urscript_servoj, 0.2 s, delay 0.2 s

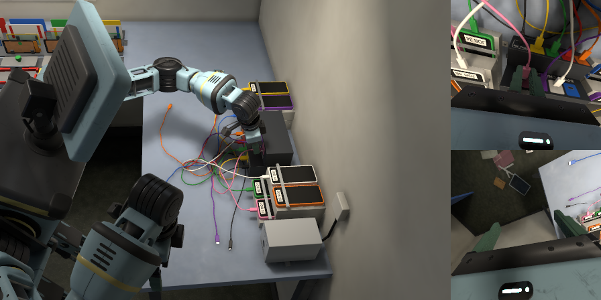R joints 148 48 -82 103 -60 114 -118, 420 -249 382, 0 0 -100, 0 100 0, 110. L joints 106 46 -74 83 70 -87 46, 634 330 113, 26 6 -96, -19 98 0, 15. Torso joints 406. Base. Camera 523 -656 1184, 1 67 -74, 100 7 7
servoj([2.5914, 0.8388, -1.4398, 1.7890, -1.0537, 1.9917, -2.0538]) # right
rq_move(0) # right
servoj([1.8520, 0.7991, -1.2932, 1.4426, 1.2269, -1.5139, 0.8042]) # left
rq_move(221) # left
set_torso([0.406])
set_base([0.000, 0.000, 0.0000])

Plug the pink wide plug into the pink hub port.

servoj([2.5883, 0.8343, -1.4419, 1.7814, -1.0576, 1.9913, -2.0583]) # right
servoj([1.8514, 0.7659, -1.2909, 1.3680, 1.2034, -1.4773, 0.7634]) # left
rq_move(254) # left
set_base([0.000, 0.000, 0.0002])
